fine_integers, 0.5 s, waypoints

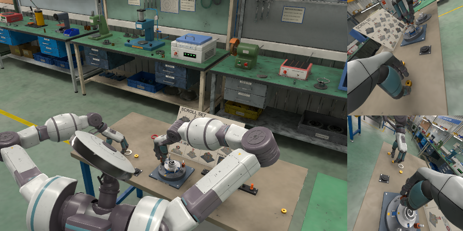R 652 -35 129, 0 0 -100, 63 78 0, 5, tips 21 44 153, 34 70 154, 9 69 154. L 722 275 44, 0 0 -100, -35 94 0, 31, tips 21 -32 153, 34 -83 154, 9 -84 155. Base. Camera -526 -457 1104, 83 25 -50, 29 -96 0
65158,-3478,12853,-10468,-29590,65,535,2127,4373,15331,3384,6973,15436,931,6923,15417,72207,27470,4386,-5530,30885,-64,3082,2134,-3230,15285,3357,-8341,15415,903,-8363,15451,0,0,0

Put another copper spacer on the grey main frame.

64886,-2731,12334,-10453,-29585,-24,0,2195,5050,15102,3289,6551,15286,904,6582,15251,72189,27430,4366,-5532,30884,-64,3071,2141,-3303,15298,3369,-8397,15420,873,-8334,15412,-3,-15,0
